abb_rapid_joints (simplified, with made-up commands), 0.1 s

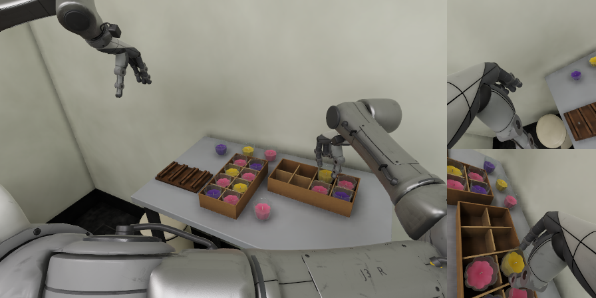R joints 42 68 -32 93 84 -63 -10, 695 -421 876, 0 0 -100, 81 59 0, 29, tips 13 18 134, 17 78 136, 7 48 68, -11 46 60. L joints 103 62 -72 97 -99 81 -120, 631 133 1114, 0 0 -100, -100 0 0, 104, tips 9 10 133, 25 -112 135, 6 -113 135, -11 -113 131. Torso joints 628. Base. Camera 13 -375 1339, 80 31 -52, 33 -94 -6
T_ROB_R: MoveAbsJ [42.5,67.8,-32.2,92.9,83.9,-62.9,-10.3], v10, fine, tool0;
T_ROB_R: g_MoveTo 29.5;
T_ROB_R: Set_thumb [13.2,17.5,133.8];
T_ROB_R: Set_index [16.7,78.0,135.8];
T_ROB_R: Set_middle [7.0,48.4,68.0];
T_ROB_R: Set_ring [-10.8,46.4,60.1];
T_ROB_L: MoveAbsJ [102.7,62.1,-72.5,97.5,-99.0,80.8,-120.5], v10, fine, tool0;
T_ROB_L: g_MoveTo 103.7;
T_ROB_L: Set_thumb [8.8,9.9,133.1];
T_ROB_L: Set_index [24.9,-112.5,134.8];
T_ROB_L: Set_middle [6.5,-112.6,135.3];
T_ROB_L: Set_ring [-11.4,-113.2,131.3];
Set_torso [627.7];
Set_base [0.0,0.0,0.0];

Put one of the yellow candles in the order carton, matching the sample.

T_ROB_R: MoveAbsJ [41.6,67.3,-32.5,92.7,83.2,-61.9,-10.7], v80, fine, tool0;
T_ROB_R: g_MoveTo 14.8;
T_ROB_R: Set_thumb [12.7,25.1,133.3];
T_ROB_R: Set_index [17.1,70.3,134.1];
T_ROB_R: Set_middle [6.9,47.9,68.4];
T_ROB_R: Set_ring [-10.8,46.3,60.3];
Set_base [-0.1,-0.1,0.0];
